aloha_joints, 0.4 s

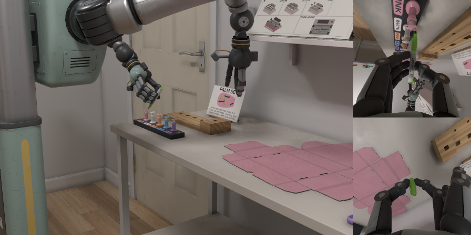R joints 114 38 -114 96 -73 17 87, 574 -211 182, 6 9 -99, 49 86 10, 5, tips 0 -12 144, 23 89 140, 0 10 146, -23 78 145. L joints 102 70 -123 122 -27 17 -27, 465 152 120, 14 -73 -67, 98 19 0, 6, tips 0 13 144, 23 -11 146, 0 -11 146, -23 -11 146. Torso joints 687. Base. Camera -445 -1340 448, 55 80 -23, 83 -56 -1
[1.783, 1.223, -2.144, 2.122, -0.474, 0.291, -0.466, 0.05, 0.000, 0.013, 0.144, 0.023, -0.011, 0.146, 0.000, -0.011, 0.146, -0.023, -0.011, 0.146, 1.988, 0.667, -1.985, 1.681, -1.279, 0.305, 1.526, 0.04, 0.000, -0.012, 0.144, 0.023, 0.089, 0.140, 0.000, 0.010, 0.146, -0.023, 0.078, 0.145, 0.687, 0.000, 0.000, 0.000]

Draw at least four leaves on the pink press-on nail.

[1.780, 1.233, -2.144, 2.126, -0.476, 0.291, -0.474, 0.00, 0.000, -0.017, 0.126, 0.023, 0.008, 0.137, 0.000, 0.008, 0.137, -0.023, 0.009, 0.137, 1.988, 0.667, -1.985, 1.681, -1.278, 0.305, 1.526, 0.00, 0.000, 0.018, 0.125, 0.023, 0.090, 0.139, 0.000, -0.034, 0.110, -0.023, 0.078, 0.145, 0.687, 0.000, 0.000, 0.000]
